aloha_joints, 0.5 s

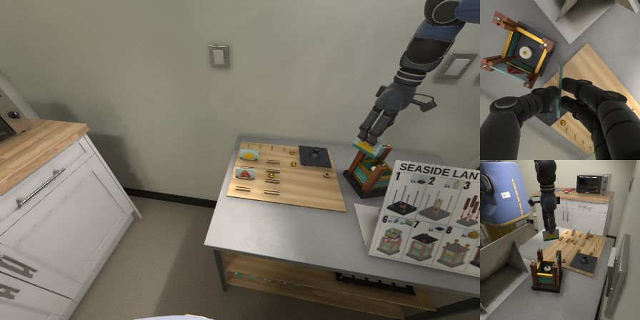R joints 129 37 -122 106 -74 29 14, 744 -226 250, -2 4 -100, -77 64 4, 0, tips 0 -12 176, 15 9 178, -15 10 178. Torso joints 589. Base. Camera 135 21 611, 70 24 -68, 32 -95 0
[2.258, 0.646, -2.129, 1.843, -1.289, 0.511, 0.240, 0.00, 0.000, -0.012, 0.176, 0.015, 0.009, 0.178, -0.015, 0.010, 0.178, 0.589, 0.000, 0.000, 0.000]

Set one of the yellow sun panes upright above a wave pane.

[2.277, 0.695, -2.272, 1.649, -1.301, 0.544, 0.331, 0.00, 0.000, 0.000, 0.171, 0.015, -0.001, 0.173, -0.015, 0.002, 0.174, 0.589, 0.000, 0.000, 0.000]
